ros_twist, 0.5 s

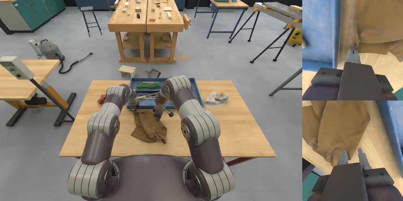R 468 -59 885, 1 0 -100, 91 -41 0, 35. L 560 137 830, 0 0 -100, -100 1 0, 2. Base. Head 0 52. Camera 19 0 1678, 61 0 -79, 0 -100 0

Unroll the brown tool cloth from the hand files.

right_twist: {linear: {x: -0.004, y: 0.007, z: -0.021}, angular: {x: 0.00, y: -0.01, z: -0.69}}
right_gripper: {position: 0.035}
left_twist: {linear: {x: 0.000, y: 0.000, z: 0.000}, angular: {x: 0.00, y: 0.00, z: 0.00}}
left_gripper: {position: 0.000}
cmd_vel: {linear: {x: 0.000, y: 0.000}, angular: {z: 0.000}}
head: {pan: 0.00, tilt: 0.00}
